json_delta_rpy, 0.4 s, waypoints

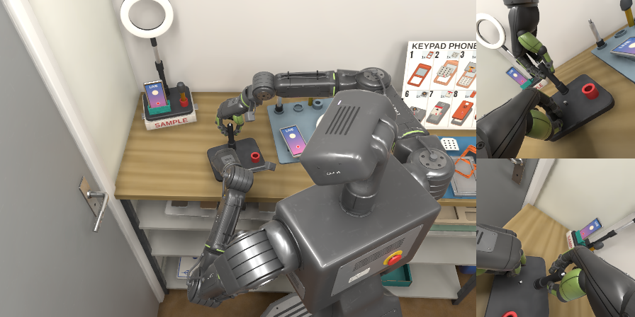R 562 30 106, 0 0 -100, 65 76 0, 14, tips 15 32 124, 24 61 126, 6 63 125, -10 40 66, -21 39 60. L 481 80 32, 29 -4 -96, -95 13 -30, 1, tips 15 -40 123, 24 -56 125, 6 -56 125, -10 -40 66, -22 -39 60. Base. Camera -313 385 1148, 57 -24 -78, -45 -89 -5

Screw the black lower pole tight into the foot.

{"right": {"position": {"x": 0.5, "y": 0.5, "z": -1.3}, "rotation": {"roll": 0.3, "pitch": 0.2, "yaw": -11.6}, "grip": 0.00, "thumb": {"thumb_x": 0.1, "thumb_y": 8.9, "thumb_z": -2.8}, "index": {"index_x": -1.2, "index_y": -5.0, "index_z": -1.5}, "middle": {"middle_x": 0.0, "middle_y": -5.2, "middle_z": -2.1}, "ring": {"ring_x": 0.0, "ring_y": 1.0, "ring_z": -1.9}, "little": {"little_x": 0.0, "little_y": 0.0, "little_z": -2.0}}, "left": {"position": {"x": -1.1, "y": 0.5, "z": -16.4}, "rotation": {"roll": 0.5, "pitch": 1.0, "yaw": 0.1}, "grip": 0.22, "thumb": {"thumb_x": 0.5, "thumb_y": 19.7, "thumb_z": 4.0}, "index": {"index_x": 0.1, "index_y": 0.4, "index_z": 0.2}, "middle": {"middle_x": 0.0, "middle_y": 0.0, "middle_z": -0.3}, "ring": {"ring_x": 0.0, "ring_y": 0.1, "ring_z": -0.1}, "little": {"little_x": 0.2, "little_y": 0.0, "little_z": 0.1}}}
